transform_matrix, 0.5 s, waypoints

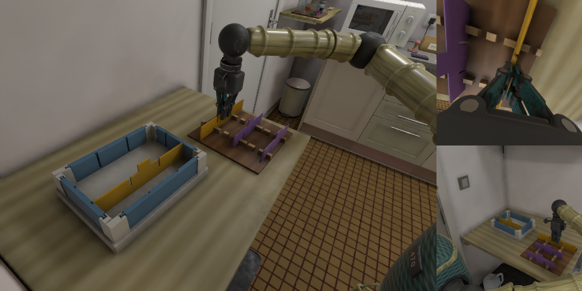R 743 -240 56, 0 0 -100, 100 -6 0, 3. Camera 427 373 471, 36 -69 -63, -84 -53 10
matrix: 0.059 0.998 0.002 0.743 0.998 -0.059 -0.002 -0.240 -0.002 0.003 -1.000 0.056; gripper: 0.003

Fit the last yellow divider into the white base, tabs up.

matrix: 0.059 0.998 0.003 0.743 0.998 -0.059 -0.002 -0.239 -0.002 0.003 -1.000 0.086; gripper: 0.000
